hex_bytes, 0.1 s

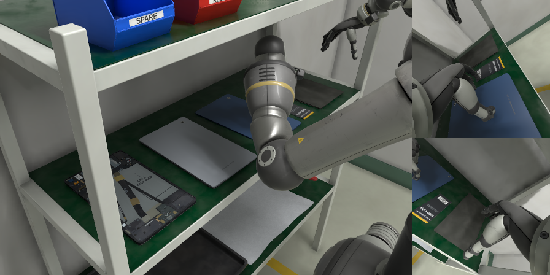R 403 398 1048, 0 100 0, -74 0 68, 81, tips 13 -10 103, 18 89 104, 3 90 105, -11 90 102, -24 88 86. L 206 486 896, 0 100 0, -45 0 -89, 45, tips 13 0 101, 12 -79 102, 6 -36 62, -9 -34 55, -17 -33 50. Camera 565, 0 56 83, 100 -1 0

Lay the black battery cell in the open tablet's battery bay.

80080080080080080000080080080080080080080080080080080080080080080081F6F88217FE8028DB70E800800800800800800800800800800800800800800800
